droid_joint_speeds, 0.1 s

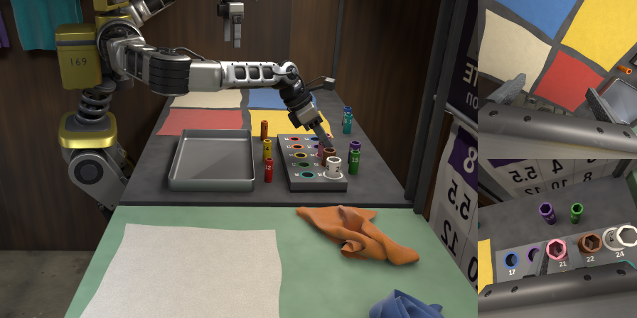R joints 96 77 -103 96 67 -55 42, 527 -467 69, 56 -15 -82, -26 -97 0, 31. L joints 117 14 -90 87 -64 97 -105, 404 7 243, 0 0 -100, 0 -100 0, 110. Torso joints 367. Base. Camera 15 -1429 507, 25 87 -42, 96 -27 1

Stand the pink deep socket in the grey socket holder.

[-0.04, -0.01, -0.01, -0.02, -0.03, 0.05, 0.02, 1.00, 0.00, 0.00, 0.00, 0.00, 0.00, 0.00, 0.00, 0.00, 0.000, 0.000, 0.000, 0.00]
